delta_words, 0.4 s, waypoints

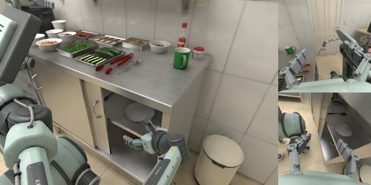R -4 497 456, -46 54 71, 84 -1 55, 92. L -394 64 710, 75 7 -66, -64 -17 -75, 116. Camera 1273, 0 55 83, 100 -1 0

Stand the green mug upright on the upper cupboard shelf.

R left 9 up 122 near 6 tipaway 4 cw 3 tipleft 3 open 24
